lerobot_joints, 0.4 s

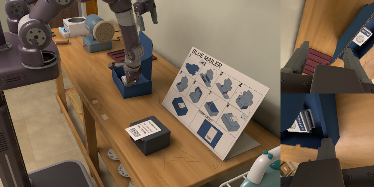R joints 6 40 35 90 65 28 -59, 437 -133 82, 6 42 -90, -14 -89 -43, 0. L joints -20 57 -14 67 -3 55 -57, 615 -5 307, 24 -4 -97, -95 -20 -23, 74. Torso joints 789. Base. Camera -54 -1175 724, 40 76 -52, 88 -47 0
{"right_j1.pos": 6.0, "right_j2.pos": 40.4, "right_j3.pos": 35.3, "right_j4.pos": 90.2, "right_j5.pos": 64.9, "right_j6.pos": 28.2, "right_j7.pos": -59.1, "right_grip.pos": 0, "left_j1.pos": -20.3, "left_j2.pos": 57.5, "left_j3.pos": -13.8, "left_j4.pos": 67.3, "left_j5.pos": -3.2, "left_j6.pos": 55.1, "left_j7.pos": -57.0, "left_grip.pos": 79, "t1.pos": 788.6, "forward.pos": 0.0, "left.pos": 0.0, "turn_left.pos": 0.0}

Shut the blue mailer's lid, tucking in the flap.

{"right_j1.pos": 5.6, "right_j2.pos": 41.5, "right_j3.pos": 35.6, "right_j4.pos": 89.3, "right_j5.pos": 65.3, "right_j6.pos": 27.4, "right_j7.pos": -59.3, "right_grip.pos": 0, "left_j1.pos": -20.1, "left_j2.pos": 59.4, "left_j3.pos": -13.4, "left_j4.pos": 65.7, "left_j5.pos": -3.2, "left_j6.pos": 54.4, "left_j7.pos": -57.2, "left_grip.pos": 79, "t1.pos": 787.6, "forward.pos": 0.0, "left.pos": 0.0, "turn_left.pos": 0.0}
